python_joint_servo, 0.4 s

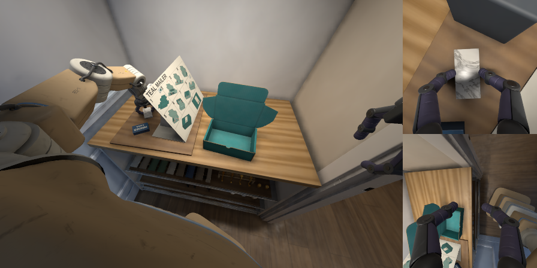R joints 140 14 -103 106 -84 27 -18, 390 -158 348, 31 -11 -95, -92 -28 -27, 46, tips 0 -32 146, 0 31 147. L joints 85 51 -122 42 -46 4 -125, 468 671 28, 24 33 -91, 81 -59 0, 43, tips 0 25 145, 0 -35 146. Torso joints 527. Base. Head 32 49. Camera 85 43 573, 55 34 -76, 52 -85 0
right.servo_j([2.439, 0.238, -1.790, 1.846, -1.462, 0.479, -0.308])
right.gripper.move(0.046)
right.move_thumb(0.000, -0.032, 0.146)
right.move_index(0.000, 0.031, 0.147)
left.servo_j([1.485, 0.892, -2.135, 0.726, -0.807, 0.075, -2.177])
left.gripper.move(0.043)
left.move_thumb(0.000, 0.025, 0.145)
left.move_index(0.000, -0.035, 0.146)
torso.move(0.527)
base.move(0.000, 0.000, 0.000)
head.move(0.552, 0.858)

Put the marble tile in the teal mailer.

right.servo_j([2.440, 0.242, -1.788, 1.852, -1.462, 0.479, -0.306])
right.gripper.move(0.047)
right.move_index(0.000, 0.032, 0.147)
left.servo_j([1.770, 0.996, -2.133, 0.927, -1.032, -0.006, -2.230])
left.gripper.move(0.029)
left.move_thumb(0.000, 0.003, 0.137)
left.move_index(0.000, 0.001, 0.134)
head.move(0.550, 0.857)
